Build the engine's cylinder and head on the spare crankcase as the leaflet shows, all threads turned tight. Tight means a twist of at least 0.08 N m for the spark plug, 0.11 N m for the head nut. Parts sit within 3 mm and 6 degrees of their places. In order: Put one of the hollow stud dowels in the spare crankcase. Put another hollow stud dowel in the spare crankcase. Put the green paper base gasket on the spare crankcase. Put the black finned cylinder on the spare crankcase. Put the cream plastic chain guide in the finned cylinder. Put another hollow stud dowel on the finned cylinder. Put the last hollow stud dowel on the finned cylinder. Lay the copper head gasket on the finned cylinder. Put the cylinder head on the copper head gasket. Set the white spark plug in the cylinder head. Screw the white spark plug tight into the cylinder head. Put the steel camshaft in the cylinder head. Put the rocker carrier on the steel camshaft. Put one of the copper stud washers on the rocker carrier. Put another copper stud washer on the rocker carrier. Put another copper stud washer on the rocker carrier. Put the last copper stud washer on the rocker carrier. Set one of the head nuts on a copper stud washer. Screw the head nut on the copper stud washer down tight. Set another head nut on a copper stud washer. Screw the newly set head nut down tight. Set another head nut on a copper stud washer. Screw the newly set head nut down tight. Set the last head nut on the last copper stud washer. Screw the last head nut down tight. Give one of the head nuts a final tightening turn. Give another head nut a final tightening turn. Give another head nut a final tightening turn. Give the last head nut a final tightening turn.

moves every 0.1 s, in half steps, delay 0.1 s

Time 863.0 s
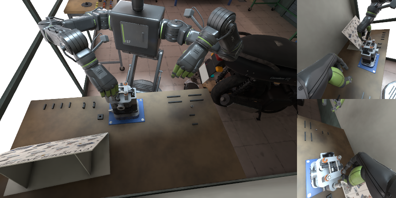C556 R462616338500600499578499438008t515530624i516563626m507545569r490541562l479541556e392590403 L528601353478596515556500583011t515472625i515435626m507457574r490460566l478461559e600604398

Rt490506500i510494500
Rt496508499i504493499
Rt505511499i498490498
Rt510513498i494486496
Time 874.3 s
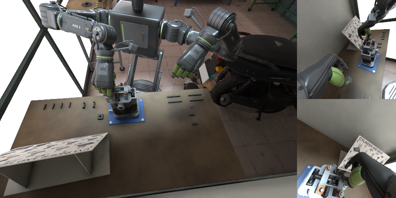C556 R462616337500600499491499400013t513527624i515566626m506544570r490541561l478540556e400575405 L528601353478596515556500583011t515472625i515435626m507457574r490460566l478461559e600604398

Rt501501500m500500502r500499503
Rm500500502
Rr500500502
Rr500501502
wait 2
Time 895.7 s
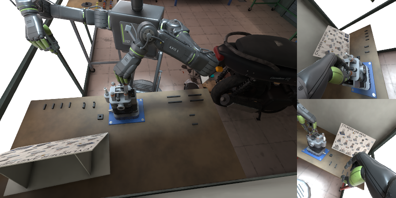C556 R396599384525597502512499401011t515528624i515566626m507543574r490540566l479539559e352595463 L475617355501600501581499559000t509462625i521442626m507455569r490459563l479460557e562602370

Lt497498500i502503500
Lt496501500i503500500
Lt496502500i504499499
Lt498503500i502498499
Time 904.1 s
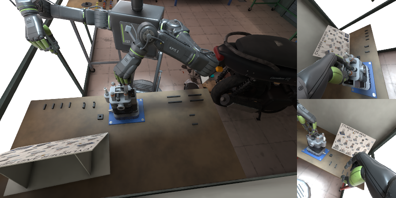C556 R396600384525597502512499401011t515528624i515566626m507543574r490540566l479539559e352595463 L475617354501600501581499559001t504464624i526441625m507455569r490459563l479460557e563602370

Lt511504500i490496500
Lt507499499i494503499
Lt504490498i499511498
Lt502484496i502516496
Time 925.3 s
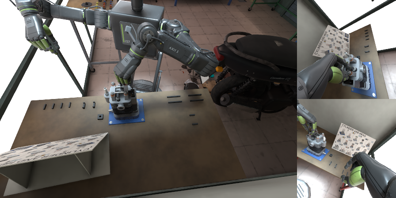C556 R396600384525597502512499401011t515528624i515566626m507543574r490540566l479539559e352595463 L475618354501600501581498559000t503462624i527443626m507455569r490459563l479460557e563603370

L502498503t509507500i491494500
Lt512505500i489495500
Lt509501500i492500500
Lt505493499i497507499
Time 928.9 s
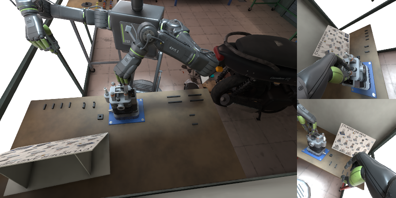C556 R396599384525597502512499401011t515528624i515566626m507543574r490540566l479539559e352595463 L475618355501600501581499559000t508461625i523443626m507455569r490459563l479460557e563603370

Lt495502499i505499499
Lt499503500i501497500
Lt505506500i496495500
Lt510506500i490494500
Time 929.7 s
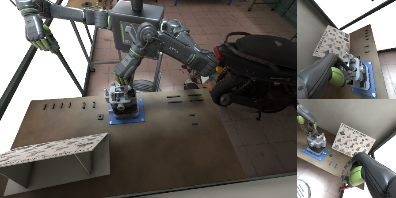C556 R396600384525597502512499401011t515528624i515566626m507543574r490540566l479539559e352595463 L475618355501600501581499559006t516468624i516438625m507455569r490459563l479460557e563603370

Lt501484496i503517496
Lt497485496
Li503516494
Lt498485495
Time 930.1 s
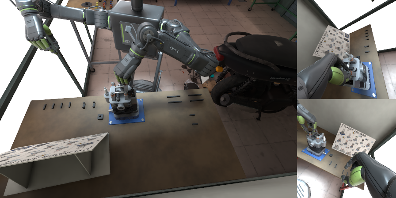C556 R396600384525597502512499401011t515528624i515566626m507543574r490540566l479539559e352595463 L475618355501600501581499559001t514464624i517440626m507455569r490459563l479460557e563603370

Lt500484495i503516494
hold
Lt502483496i503516495
Lt503483496
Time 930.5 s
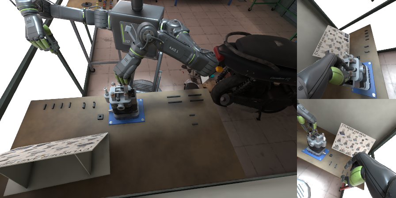C556 R396600384525597502512499401011t515528624i515566626m507543574r490540566l479539559e352595463 L475618355501600501581499559000t510463624i520442626m507455569r490459563l479460557e563603370

Li500516495
Lt505484496i499516494
Lt496500500i503501499
Lt495503500i505499499
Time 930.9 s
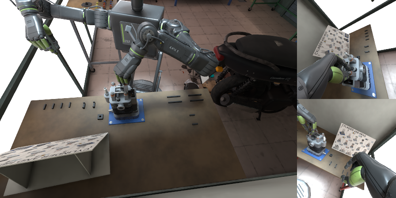C556 R396599384525597502512499401011t515528624i515566626m507543574r490540566l479539559e352595463 L475618355501600501581499559000t507460624i524444626m507455569r490459563l479460557e563602370

L503502500t497504500i503497499
Lt502506500i498495500
Lt508507500i492494500
Lt512506500i489495500
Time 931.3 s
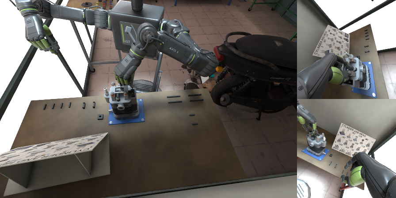C556 R396600384525597502512499401011t515528624i515566626m507543574r490540566l479539559e352595463 L475618354501600501581498559002t505465624i526440625m507455569r490459563l479460557e563603370

Lt510502500i491499500
Lt506495499i496505499
Lt502487497i500513497
Lt501483496i503517496
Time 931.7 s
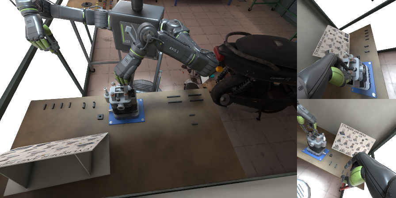C556 R396600384525597502512499401011t515528624i515566626m507543574r490540566l479539559e352595463 L475618355501600501581499559004t516466624i516439625m507455569r490459563l479460557e563603370

Lt497486496i503516496
Lt497486496i503516495
Lt497485495
hold
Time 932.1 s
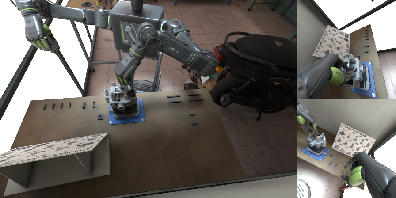C556 R396600384525597502512499401011t515528624i515566626m507543574r490540566l479539559e352595463 L475618355501600501581499559001t513464624i517441626m507455569r490459563l479460557e563603370

Lt500484495i503516494
Lt501483496
Li503517494
Lt503483496
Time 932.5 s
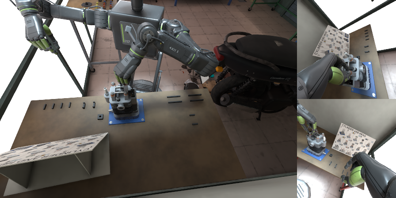C556 R396600384525597502512499401011t515528624i515566626m507543574r490540566l479539559e352595463 L475618355501600501581499559000t510463624i520442626m507455569r490459563l479460557e563603370

Lt504484496
Lt497500500i501502500
Lt495502500i503499500
Lt496503500i504498500
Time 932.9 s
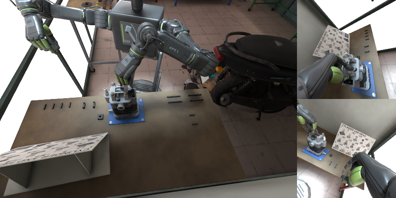C556 R396600384525597502512499401011t515528624i515566626m507543574r490540566l479539559e352595463 L475618355501600501581499559000t506461624i525443626m507455569r490459563l479460557e563603370

Lt500505500i500497499
Lt506506500i494494500
Lt511506500i490494500
Lt511504500i490496500
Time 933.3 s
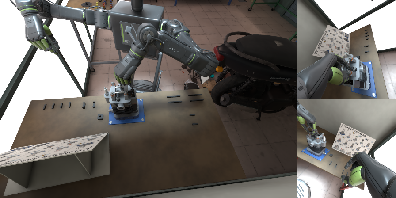C556 R396600384525597502512499401011t515528624i515566626m507543574r490540566l479539559e352595463 L475618355501600501581499559004t507466624i523439626m507455569r490459563l479460557e563603370

Lt507498499i494503499
Lt504490498i499511498
Lt502484496i502517496
Lt498485496i503517495
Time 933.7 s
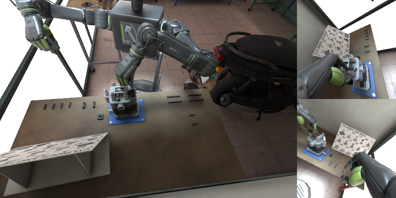C556 R396600384525597502512499401011t515528624i515566626m507543574r490540566l479539559e352595463 L475618354501600501581499559002t516465624i516440625m507455569r490459563l479460557e563603370

hold
Lt498486496
Lt499485496
Lt500484495i503516494
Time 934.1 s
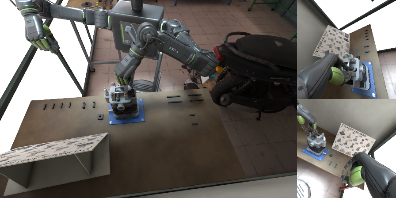C556 R396600384525597502512499401011t515528624i515566626m507543574r490540566l479539559e352595463 L475618355501600501581499559001t513464624i516441626m507455569r490459563l479460557e563603370

Lt500484495
Lt501483496i504517495
hold
hold
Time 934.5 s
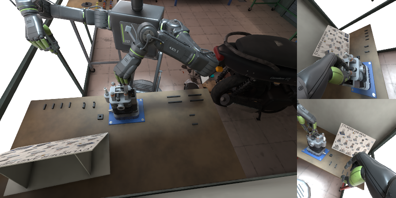C556 R396600384525597502512499401011t515528624i515566626m507543574r490540566l479539559e352595463 L475618355501600501581499559000t509462624i522442626m507455569r490459563l479460557e563603370

Lt497499500i501502499
Lt496501500i502500499
Lt495503500i504499499
Lt498503500i502498500
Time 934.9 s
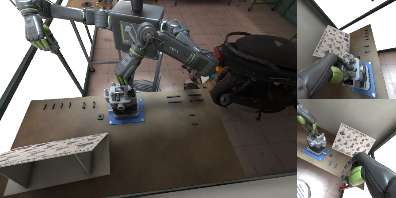C556 R396600384525597502512499401011t515528624i515566626m507543574r490540566l479539559e352595463 L475618355501600501581499559000t505461624i525443626m507455569r490459563l479460557e563603370

Lt504506500i497495500
Lt509506500i491494500
Lt512505500i489495500
Lt509501500i492500500
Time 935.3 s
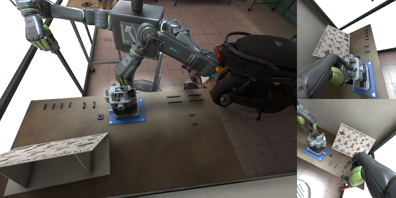C556 R396599384525597502512499401011t515528624i515566626m507543574r490540566l479539559e352595463 L475618355501600501581499559006t510467625i521437626m507455569r490459563l479460557e563603370

Lt505494499i497507499
Lt502486497i501515497
Lt501483496i503517496
Lt498486496i503516495
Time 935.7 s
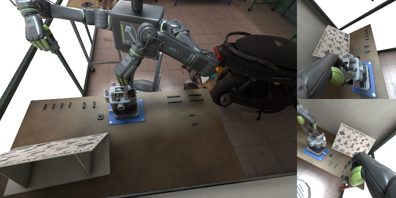C556 R396600384525597502512499401011t515528624i515566626m507543574r490540566l479539559e352595463 L475618354501600501581499559002t516465624i515440626m507455569r490459563l479460557e563603370

Lt497486495
Lt498485495i503516494
Li503516494
Lt500484495i503516494
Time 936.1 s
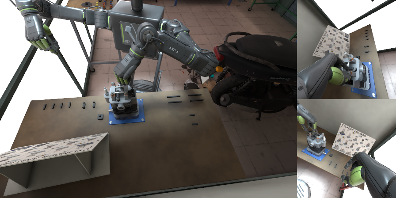C556 R396600384525597502512499401011t515528624i515566626m507543574r490540566l479539559e352595463 L475618355501600501581499559001t512464624i517441626m507455569r490459563l479460557e563603370

Lt501483496i502516494
Li501516494
Lt503483496i500516494
Lt504484496i500517494
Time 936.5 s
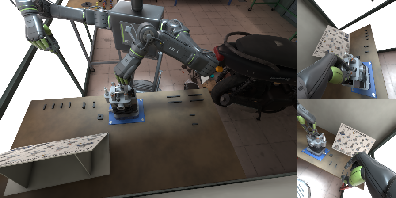C556 R396599384525597502512499401011t515528624i515566626m507543574r490540566l479539559e352595463 L475618355501600501581499559000t509462625i521442626m507455569r490459563l479460557e563603370

Lt496499500i504502500
Lt494502500i505500500
Li503498500
Lt501505499i499496499
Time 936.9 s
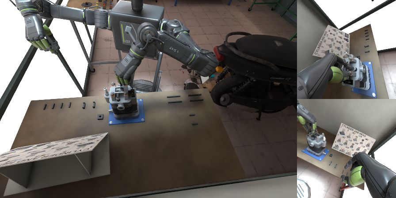C556 R396600384525597502512499401011t515528624i515566626m507543574r490540566l479539559e352595463 L475618354501600501581499559000t504462625i527443626m507455569r490459563l479460557e563603370

Lt507506500i493494500
Lt511506500i489495500
Lt511503500i491498500
Lt506497499i495504499
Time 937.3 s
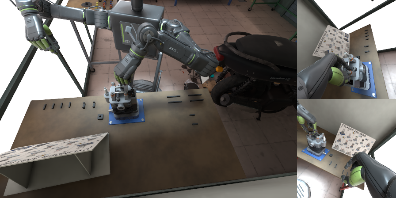C556 R396600384525597502512499401011t515528624i515566626m507543574r490540566l479539559e352595463 L475618355501600501581499559007t512468625i519437626m507455569r490459563l479460557e563603370

Lt503489497i500512497
Lt501484496i502517496
Lt498485496i503517495
hold
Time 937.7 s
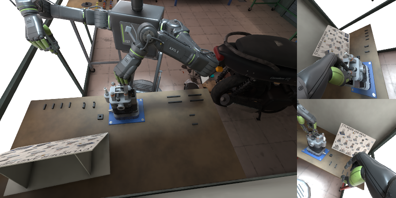C556 R396600384525597502512499401011t515528624i515566626m507543574r490540566l479539559e352595463 L475618354501600501581499559002t517465624i516440626m507455569r490459563l479460557e563603370

Lt497485495
Li503517494
Lt498484495
Lt499483496i503517494
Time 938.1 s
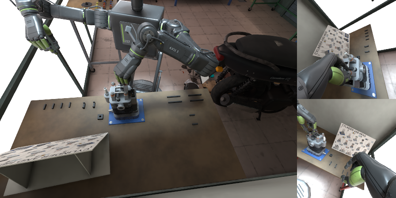C556 R396600384525597502512499401011t515528624i515566626m507543574r490540566l479539559e352595463 L475618355501600501581499559002t514464624i517440626m507455569r490459563l479460557e563603370

hold
Lt500482496i502518494
hold
Lt501487497i500514496
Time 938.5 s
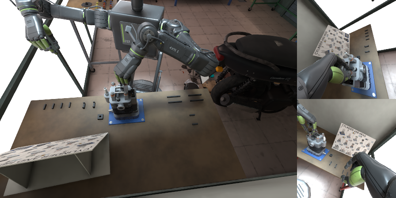C556 R396599384525597502512499401011t515528624i515566626m507543574r490540566l479539559e352595463 L475618355501600501581499559000t513463626i522441626m507455569r490459563l479460557e563603370

L503502498t497493498i500506498
Lt493499499i504498500
Lt491501499i504496500
Lt494502499i501495500
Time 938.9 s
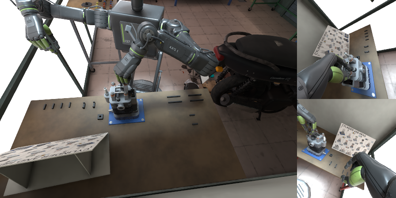C556 R396599384525597502512499401011t515528624i515566626m507543574r490540566l479539559e352595463 L475618355501600501581499559000t508464626i526445625m507455569r490459563l479460557e563602370

Lt503505499i496494500
Lt509506499i491494500
Lt510505500i490496500
Lt499499500i500501500m500500501
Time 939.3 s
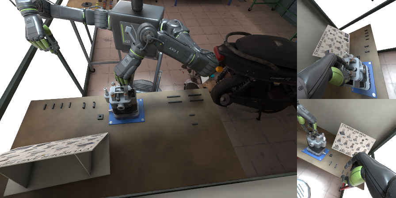C556 R396600384525597502512499401011t515528624i515566626m507543574r490540566l479539559e352595463 L475618354501600501581499559006t510468624i520437626m507455569r490459563l479460557e563603370

Lt502501500i497500500m499501505r500500502l500501501
Lt502501500l500500502
Lt505504500i497497500r500500502l500500502
Lt502503500i498498500r500500502l500500502
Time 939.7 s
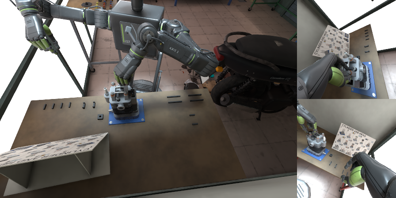C556 R396600384525597502512499401011t515528624i515566626m507543574r490540566l479539559e352595463 L475618354501600501581499559008t514469624i516437626m506457573r490459565l479460558e563603370

Li499498500
Ll500501501
hold
L501500502498496501500
L502502503498492501500
L502502503498492501500
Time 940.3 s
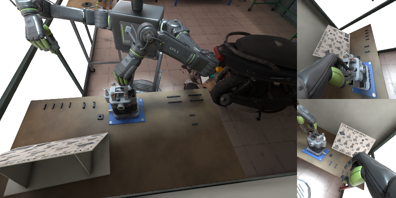C556 R396600384525597502512499401011t515528624i515566626m507543574r490540566l479539559e352595463 L475618354501600501580499560011t515471624i515435626m506456574r490460566l478461560e563603370

L503500500498494501500
hold
hold
Lt500495500i500505500
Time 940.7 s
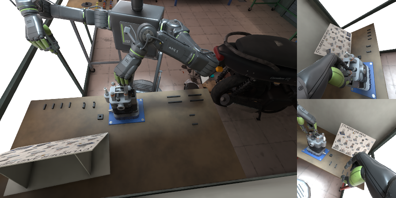C556 R396600384525597502512499401011t515528624i515566626m507543574r490540566l479539559e352595463 L475619354500600500577500564011t515471624i515435626m506456574r490460566l478461560e563603370

L502498503
Lt500495500i500506500
Lt500495500i501506500
Lt500496500i500501500
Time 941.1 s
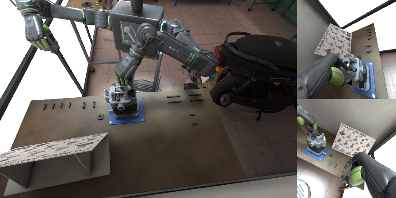C556 R396600384525597502512499401011t515528624i515566626m507543574r490540566l479539559e352595463 L475619355500600500577500564004t515467624i515439626m506456574r490460566l478461560e563603370

Lt500495499i501507498
Lt502480492i504523491m500500498r500500498l501500498
Lt504467483i507536481m500500497r500500497l501500497
Lt505462478i508540475m500500497
Lt505461478i508540475m500500497r500500497l501500497
Lt505462479m500500497r500500497
Lm500500497l501500498
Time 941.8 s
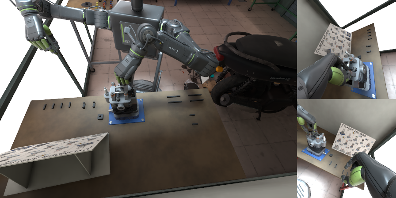C556 R396600384525597502512499401011t515528624i515566626m507543574r490540566l479539559e352595463 L475619355500600500577500564000t515463624i516442626m506456571r490460563l479461557e563603370

Lm500500497r500500497l500500498
hold
Lt506462479i509540476m500500497r500500497l500500498
hold
Lm500500497r500499498l500499498
hold
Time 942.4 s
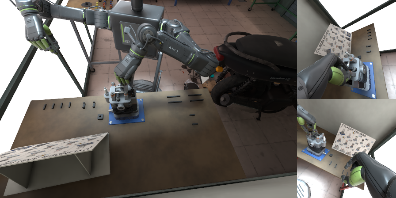C556 R396600384525597502512499401011t515528624i515566626m507543574r490540566l479539559e352595463 L475619355500600500577500564000t515464624i516442626m506456565r491460558l479461553e563603370

hold
L503498500500506500500m500499498r499499499l500499499
L503498500500514500500
L503498500500522500500
L501498502500528500500r500498499l500499500
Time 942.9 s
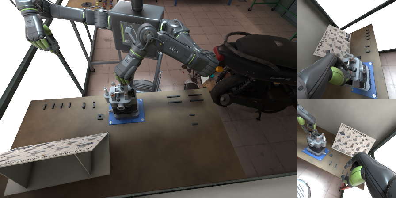C556 R396599384525597502512499401011t515528624i515566626m507543574r490540566l479539559e352595463 L475619355500600500580500560000t516464624i516442626m506455563r490459557l478459551e563603370

L501498502500530500500
L501498502500532500500
L502498503500532500500
L501498504500530500500
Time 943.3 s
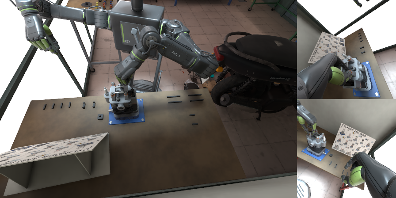C556 R396600384525597502512499401011t515528624i515566626m507543574r490540566l479539559e352595463 L475619354500600499591500541000t519464624i516442626m506455562r490457556l478458551e564606370

L501498504500530500500t500463479
L501498504500532500500
L501498504502532499500
L499498506502530499500
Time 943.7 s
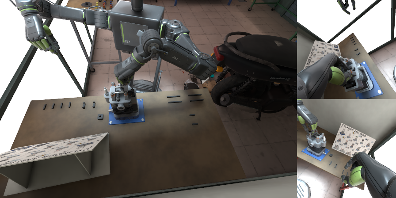C556 R396600384525597502512499401011t515528624i515566626m507543574r490540566l479539559e352595463 L475619354500600499598501519000t520463624i516441626m506455562r490457556l478458551e563608370

L499498506500526500500
L502498506500520500500t498463480i509541475
hold
hold
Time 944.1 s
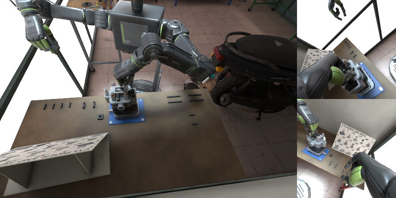C556 R396600384525597502512499401011t515528624i515566626m507543574r490540566l479539559e352595464 L475619354499600499600501501000t520463624i516441626m506455562r490457556l478458551e561609369

Lt497463480
hold
hold
L501498504502504499500
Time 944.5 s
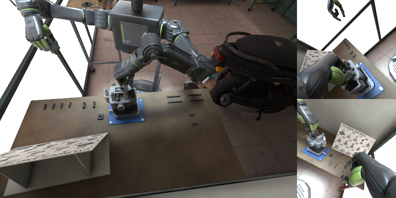C556 R396600384525597502512499401011t515528624i515566626m507543574r490540566l479539559e352595464 L475619354499600499600501500000t520463624i516441626m506455562r490457556l478458551e560609369

L501498504502510499500t497464480i509541474
L501498504500514500500
L502498503500516500500
L502498503500516500500t496463480
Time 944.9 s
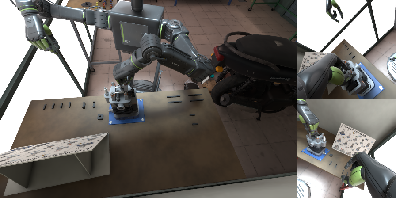C556 R396599384525597502512499401011t515528624i515566626m507543574r490540566l479539559e352595464 L475619354499600500600501494000t520463624i516441626m506455562r490457556l478458551e559610368

L502498503500512497500
hold
L502498503500502500500t495463480
hold
